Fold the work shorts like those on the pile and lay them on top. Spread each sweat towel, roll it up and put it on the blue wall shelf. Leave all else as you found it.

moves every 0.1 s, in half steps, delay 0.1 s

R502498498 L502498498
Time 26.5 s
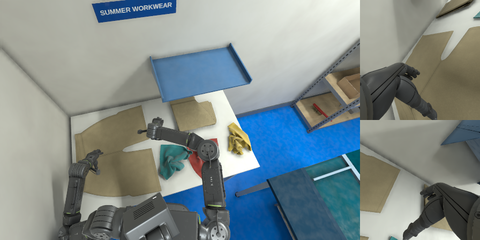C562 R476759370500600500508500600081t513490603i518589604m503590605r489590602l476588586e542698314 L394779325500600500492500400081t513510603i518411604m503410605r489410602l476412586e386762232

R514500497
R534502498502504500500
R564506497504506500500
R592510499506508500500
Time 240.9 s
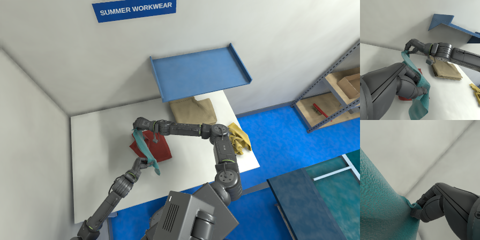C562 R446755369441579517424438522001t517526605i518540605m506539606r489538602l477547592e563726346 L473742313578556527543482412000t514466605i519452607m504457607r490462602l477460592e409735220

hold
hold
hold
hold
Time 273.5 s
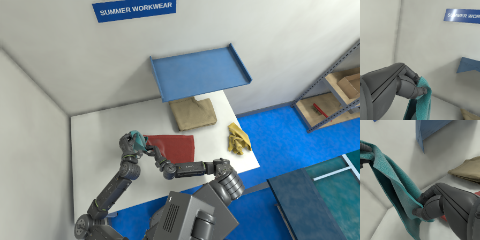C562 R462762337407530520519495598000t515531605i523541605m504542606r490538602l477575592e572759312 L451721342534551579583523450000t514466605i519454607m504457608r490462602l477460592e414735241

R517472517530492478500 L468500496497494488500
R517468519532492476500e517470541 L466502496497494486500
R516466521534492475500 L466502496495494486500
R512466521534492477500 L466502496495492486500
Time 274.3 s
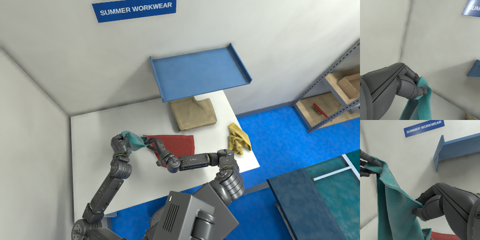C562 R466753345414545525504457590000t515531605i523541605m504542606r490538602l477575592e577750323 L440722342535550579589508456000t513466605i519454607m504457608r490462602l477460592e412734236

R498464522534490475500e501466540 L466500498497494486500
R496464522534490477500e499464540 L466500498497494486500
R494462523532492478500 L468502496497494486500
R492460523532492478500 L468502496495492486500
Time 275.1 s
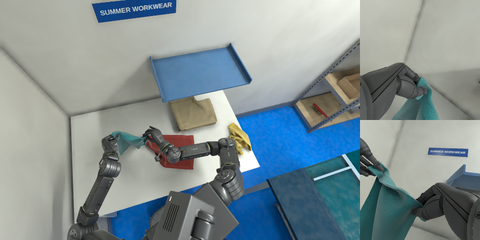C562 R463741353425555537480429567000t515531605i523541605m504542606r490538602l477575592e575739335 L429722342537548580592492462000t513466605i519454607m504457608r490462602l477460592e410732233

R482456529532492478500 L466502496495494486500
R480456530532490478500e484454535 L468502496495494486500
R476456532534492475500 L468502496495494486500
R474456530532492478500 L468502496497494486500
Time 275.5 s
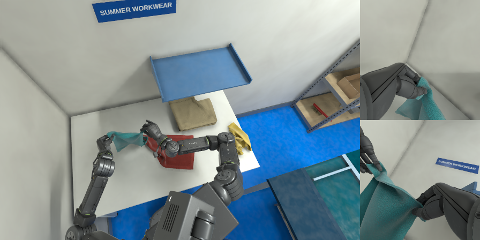C562 R460734359431557544467421551000t514531605i523541605m504542606r490538602l477575592e573732341 L423723342538547580592484466000t513466605i519454607m504457608r490462602l477460592e409731232

R476462526529492480500 L472500498497494490500
R481468519523494484500 L478500498497494492500
R489480511
hold
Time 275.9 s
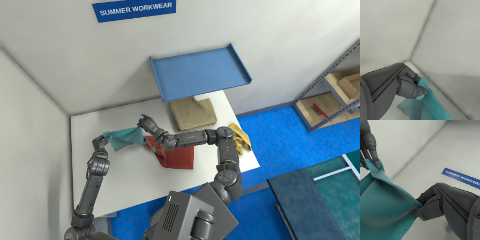C562 R456728364436557551456418537000t514531605i523541605m504542606r490538602l477575592e570727344 L418723341538546580592478469000t513466605i519454607m504457608r490462602l477460592e408731232

hold
L500498498
hold
hold
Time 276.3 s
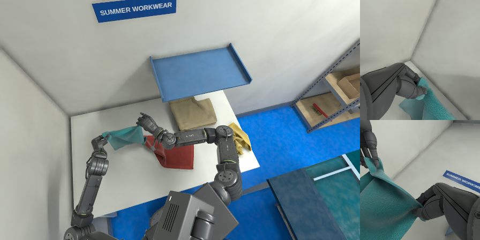C562 R456727364436557551456418536000t514531605i523541605m504542606r490538602l477575592e570727344 L418723341538546580592477469000t513466605i519454607m504457608r490462602l477460592e408731232

hold
hold
hold
hold
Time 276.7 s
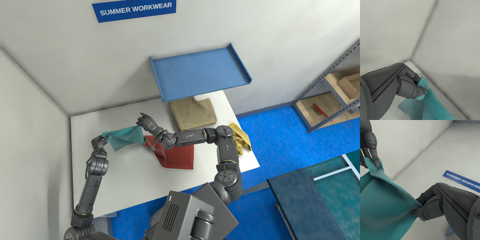C562 R456727364436557551456418536000t514531605i523541605m504542606r490538602l477575592e569727344 L418723342538546580592477469000t513466605i519454607m504457608r490462602l477460592e408731232

hold
hold
R505510492 L503510492
R511524485 L507524483
R516542473 L512542471
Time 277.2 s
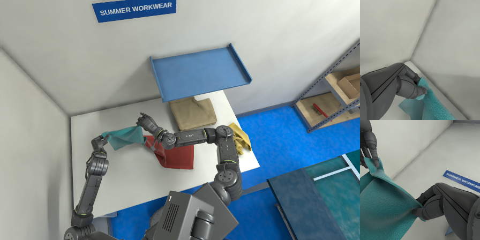C562 R456728363436557551456418536000t514531605i523541605m504542606r490538602l477575592e570728344 L418724341538546580592477469000t513466605i519454607m504457608r490462602l477460592e409731231

R521554464 L517556463
R525562456500500498500e521526478 L523564456e508524447
R527564452500498496500 L525566452
R528562450498498496500 L526564448
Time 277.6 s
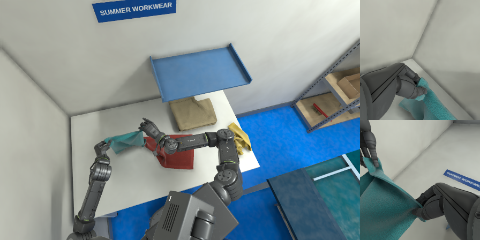C562 R460737358436557551455418536000t514531605i523541605m504542606r490538602l477575592e573732340 L420733335538546580593477470000t513466605i519454607m504457608r490462602l477460592e410736222

R530562448496498496500 L528562446
R530560446496498494500 L530558444
R530558444496498494500 L532556444
R532556442496500494500e519522479 L532556444
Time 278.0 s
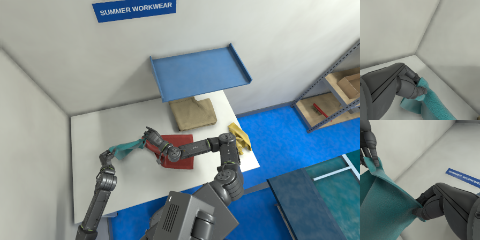C562 R464748349437560549453420537000t514531605i523541605m504542606r490538602l477575592e577737336 L425744327538546580593477470000t513466605i519454607m504457608r490462602l477460592e413739212

R532556444496500494500 L532556444
R532556442496498494500 L532556444e516508441
R530556444496498494500 L532556442
R530558444496498494500 L530556442500502496500
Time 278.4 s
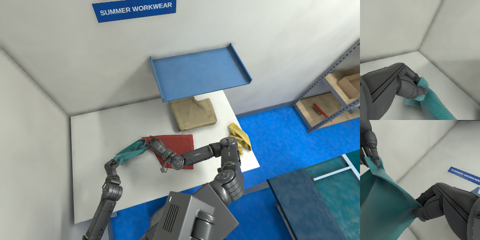C562 R469757340439563548450423539000t514531605i523541605m504541606r490538602l477575592e581740332 L430753317538546581593477470000t513466605i519454607m504457608r490462602l477460592e416742202

R528558446496498494500 L530558444500502494500
R528560446495498492500 L530558446499500492500
R528560448493498492500 L530560446497500492500
R530560448493496492500e513514479 L530560446497500492500
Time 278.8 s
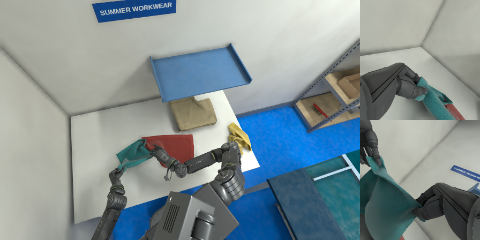C562 R474767331441566546447425540000t514531605i523541605m504541606r490538602l477575592e583744327 L435763308540545580592474469000t513466605i519454607m504457608r490462602l477460592e420742192

R530560448493496492500e511514479 L528558444497500492500
R530560448495496492500e511514479 L530558444499500490500
R530560446495498492500 L530558444499500490500
R530558444495498492500 L532556442497500492500
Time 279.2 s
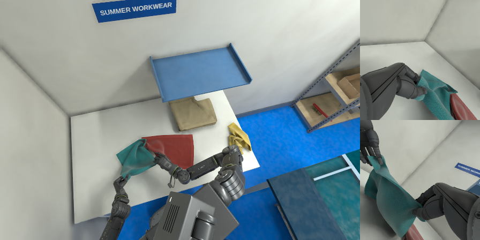C562 R479778322443570542443429541000t514531605i523541605m504541606r490538602l477575592e585746323 L440773299542543580590469469000t513466605i519455607m504457608r490462602l477460592e424742184

R530558444496498494500 L532554442498500494500e529494454
R532556444 L532552440e531494454
R532556444 L534552439
R534554441 L536550439e556502446
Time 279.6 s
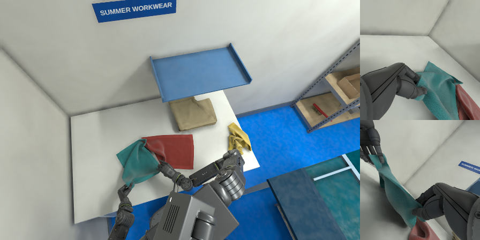C562 R484787313445573540441432542000t514531605i523541605m504541606r490538602l477575592e587750318 L445782289543543580589466470000t513466605i519455607m504457608r490462602l477460592e430742176

R532552442 L534546439e566502445
R528544448 L530538446e561500452
R523534458 L525530456e553500462
R514520473 L514518473
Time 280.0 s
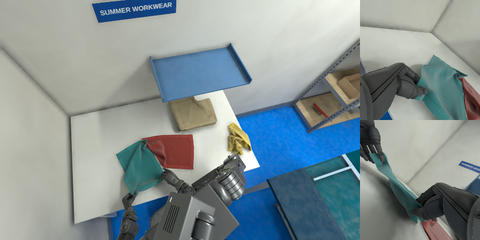C562 R489796304445573540441432542000t514531605i523541605m504541606r490538602l477575592e588753312 L450789280543543579589466470000t513466605i519455607m504457608r490462602l477460592e440742168

R507510487 L507510487
hold
hold
hold
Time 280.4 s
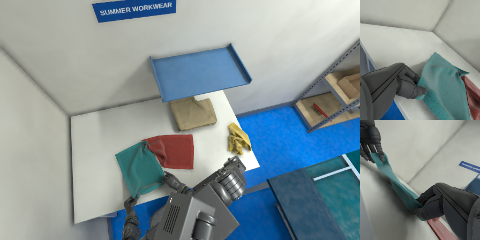C562 R490798302445573540441432542000t514531605i523541605m504541606r490538602l477575592e588753311 L451791278543543579589466470000t513466605i519455607m504457608r490462602l477460592e442742166

hold
hold
hold
R502500502
L500500502
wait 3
R500498500
R498498502 L500498500 B499500499
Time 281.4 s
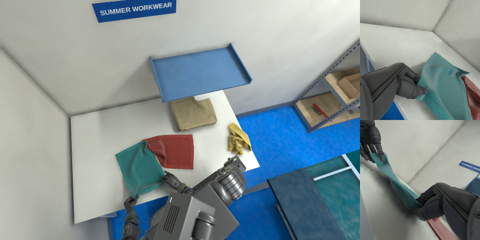C562 R490798302445573540440432542000t514531605i523541605m504541606r490538602l477575592e588753312 L451792278543543579589466470000t513466605i519455607m504457608r490462602l477460592e442742166

R496500504 L498498502502498500500 B498501497
R492500507500498500500 L496498504 B496502495
R491500511500496500500 L492500505500496500500 B494503494
R487498513 L490500507500496500500 B492503492
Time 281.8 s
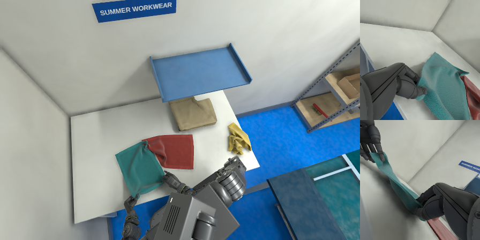C562 R490798302445573540441432543000t514531605i523541605m504541606r490538602l477575592e589753310 L451791278544542579589466469000t513466605i519455607m504457608r490462602l477460592e442743166

R483498517500494500500 L489500509500494500500 B490504490
R481498519500494500500 L487498511500494500500 B489505489
R479498522500492500500 L485498511500494500500 B488505488
R476498524500492500500 L481498513500492500500 B488506487
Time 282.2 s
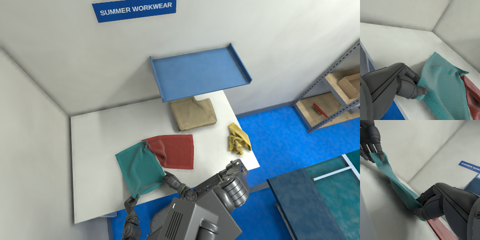C562 R490798301445573540441432543000t514531605i523541605m504541606r490538602l477575592e591752305 L451791278544542579589466469000t513466605i519455607m504457608r490462602l477460592e441744165

R474500528500492500500e482494525 L481500515500492500500 B487506486
R472500530500492500500 L479500518500492500500 B486506485
R472498530500492500500 L479500518500492500500 B485506484
R472498530500492500500 L479498518500492502500 B486507484
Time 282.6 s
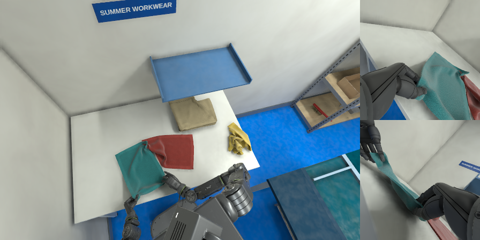C562 R490798301445573540440432543000t514531605i523541605m504541606r490538602l477575592e593751299 L451792277544542579589466469000t513466605i519455607m504457608r490462602l477460592e439746165

R472498528500492500500 L479498516500490500500 B486507485
R470500530500492500500 L477498516500490500500 B486506485
R472500528500492500500 L479498516500492500500 B486506486
R476498526500492500500 L483498515500492500500 B487506487
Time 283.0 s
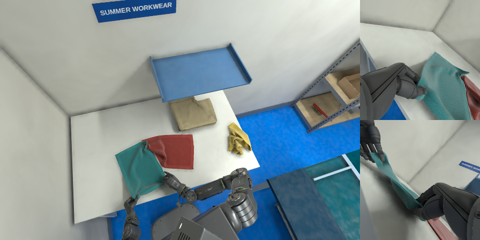C562 R490798301445573540441432543000t514531605i523541605m504541606r490538602l477575592e595751292 L451791277543542580589466470000t513466605i519455607m504457608r490462602l477460592e438748164

R478498524500492500500 L483500515500492500500 B489505488
R478498522500492500500 L483500513e497506514 B490505488
R481500521 L485500513500494500500e495504512 B491504490
R485500517500496500500 L489498509 B492503492
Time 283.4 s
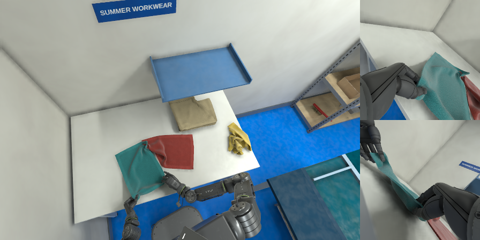C562 R490798301445573540440432542000t514531605i523541605m504541606r490538602l477575592e595750287 L451792277543542580589466470000t513466605i519455607m504457608r490462602l477460592e436749165

R487498513500496500500 L490498507500496502500 B494503494
R493498511 L494498504500496502500 B495502495
R494498506 L496500504
B499500499
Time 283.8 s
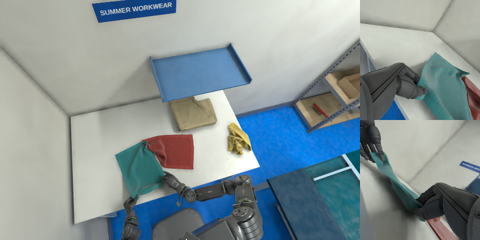C562 R489798302445573540440432542000t514531605i523541605m504541606r490538602l477575592e596750285 L451791277543543580589466470000t513466605i519455607m504457608r490462602l477460592e436749165

R500500502
hold
hold
hold
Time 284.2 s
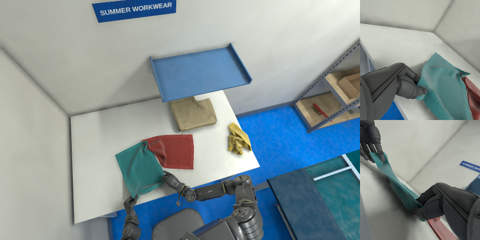C562 R489798302445573540440432542000t514531605i523541605m504541606r490538602l477575592e595750285 L451792278542543580589466471000t513466605i519455607m504457608r490462602l477460592e436750165

R499498490500502500500 L498498494
R499500482500504500500 L493500492500502500500
R496500470500508502500 L489500487500504500500
R493500460502510502500 L485500483500506500500
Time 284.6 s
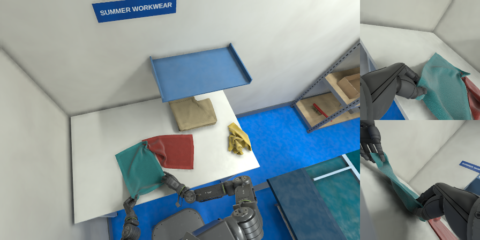C562 R489798300445573541441432544000t514531605i523541605m504541606r490538602l477575592e595751284 L450792277543543580589466470000t513466605i519455607m504457608r490462602l477460592e435749164

R493500454502512502500 L483500481500508500500
R493500452502512502500 L480500479500508500500
R492500450502512502500 L480500479500508500500
R492502450502512502500 L480500479500508500500
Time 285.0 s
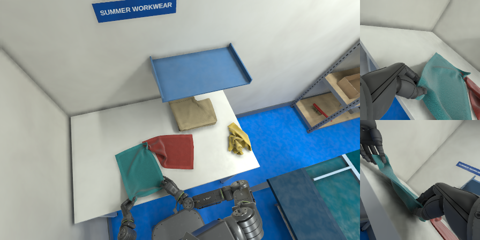C562 R487798293448572545445431547000t514531605i523541605m504541606r490538602l477575592e592756278 L446792274547543578588466466000t513466605i519455607m504457608r490462602l477460592e431744162

R492502450502512502500 L480500479502508500500e489480483
R493502452502512502500 L482500479502508500500e493482482
R493502452500512502500 L482500479500508500500e493480484
R493500452500512502500 L483500481500508500500e487478489
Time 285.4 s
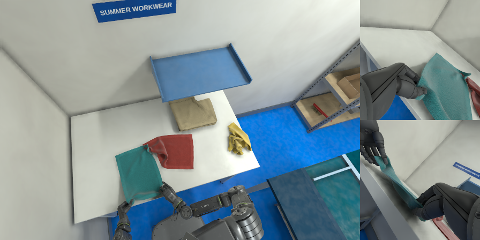C562 R486799285450571549449430550000t514531605i523541605m504542606r490538602l477575592e589760272 L443792270550542576586466462000t513466605i519455607m504457608r490462602l477460592e429741159

R495500458500510502500 L483500483500506500500e487480491
R496500468500508502500 L487500487e489484493
R499498480 Le494490496
L498500496500502500500
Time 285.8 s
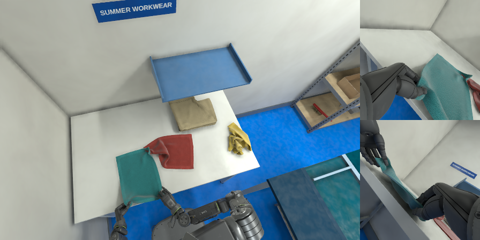C562 R485799279452571552452429552000t514531605i523541605m504542606r490538602l477575592e587762267 L441792268552542574585466459000t513466605i519455607m504457608r490462602l477460592e428738158

R502500496
R502500498
hold
L502498498
R504500496t500517493i494492497m499497498r499503501 Lt501487495i498511496m499505497r499497501l498497501
R505500492t499501499i496505501m499511501r498514502 Lt500503499i499496500m498491499r499489502l496486503
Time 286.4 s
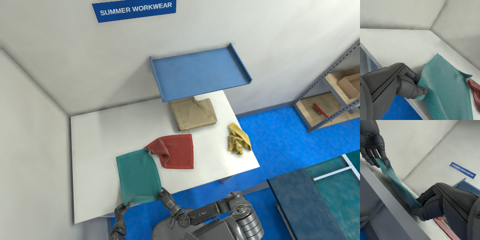C562 R485799279452571552452429552000t514531605i523541605m504542606r490538602l477575592e586762267 L441792268553542574584466459000t513466605i519455607m504457608r490462602l477460592e427738158

R507500485t499481500i497522502m499524501r498531502l500501500 Lt499521500i499480500m499473500r497471501l498474502
R509498481t500474500i500527501m500525500r499530499 Lt500528500i499476500m500469500r499468500l502472499
R507498483t500476499i499525499r501521498 Lt500524500i499479499m501480498r501479498l502482498
R505500488502500500500t500484499m500511499r501508498 Lt500512499i499488498r502490498l502493498
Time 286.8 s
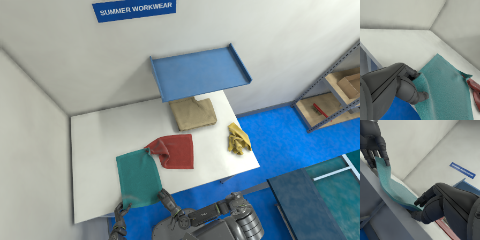C562 R486799276452571552452429552037t513514605i519562608m503565606r488568604l476575592e587762265 L441792268553542574584466459042t513487605i518435607m503431607r487432604l475433594e427737158

R503502492t500495499i499508498m500506499r501503499 L502500494500500502500r502497499l501495498
R504502494 L501500486500500504500l501495499
R502502496500502500500t500501500 L498502472500498506500
R502502496 L495502456501498510500
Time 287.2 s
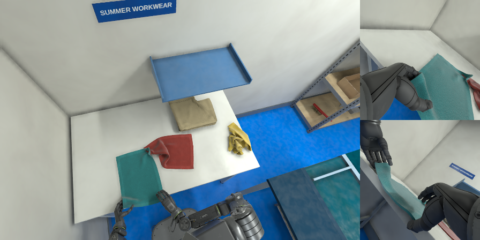C562 R486799275452570552452429552055t513505604i518573606m503573605r489573602l477575592e587763265 L440792266552543574585467459054t513494604i517427605m503428605r490427602l477425592e428737156

R502502496500504500500e499506484 L494504446503498514500
R502502494500504500500e500506478 L494506440503498516500
R502502494500504500500e500506478 L498508444504502522500
R500502494e499506484 L503508456504508530500
